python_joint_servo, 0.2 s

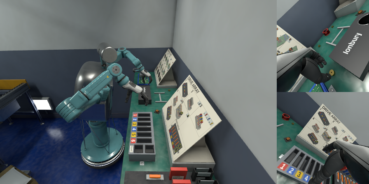R joints 85 118 -21 134 106 -89 47, 339 -419 241, 0 0 -100, 94 -35 0, 96, tips 15 -12 123, 21 106 124, 4 106 125. L joints 130 52 -111 126 69 -56 57, 528 150 59, 0 0 -100, -90 44 0, 31, tips 16 -23 125, 24 -70 126, 6 -70 125. Torso joints 134. Base. Camera 255 -1069 701, 13 85 -52, 99 -17 -3
right.servo_j([1.480, 2.065, -0.373, 2.338, 1.847, -1.553, 0.814])
right.gripper.move(0.096)
right.move_thumb(0.015, -0.012, 0.123)
right.move_index(0.021, 0.106, 0.124)
right.move_middle(0.004, 0.106, 0.125)
left.servo_j([2.267, 0.900, -1.933, 2.198, 1.196, -0.974, 0.998])
left.gripper.move(0.031)
left.move_thumb(0.016, -0.023, 0.125)
left.move_index(0.024, -0.070, 0.126)
left.move_middle(0.006, -0.070, 0.125)
torso.move(0.134)
base.move(0.000, 0.000, 0.000)

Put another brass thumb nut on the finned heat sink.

left.servo_j([2.252, 0.902, -1.937, 2.198, 1.176, -0.966, 1.003])
left.move_thumb(0.016, -0.024, 0.125)
